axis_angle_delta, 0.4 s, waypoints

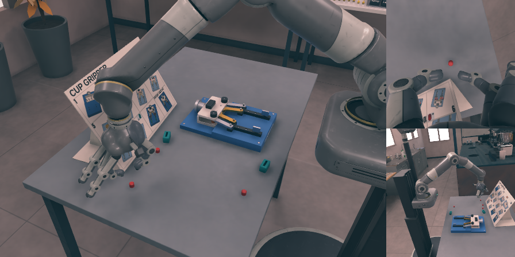R 633 280 64, -1 -1 -100, 53 85 -1, 31, tips 0 -28 158, 30 124 157, 0 26 160, -30 125 157. Base. Camera 183 821 750, 33 -72 -61, -91 -42 0

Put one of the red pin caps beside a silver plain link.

position: 0.1 0.2 -1.3; rotation: 0.63 -0.75 -0.19 0.6; gripper: 3.1; thumb: 0.0 0.0 0.0; index: 0.0 0.0 0.0; middle: 0.0 -0.1 0.0; ring: 0.0 0.0 0.0
base: 0.0 0.0 0.0
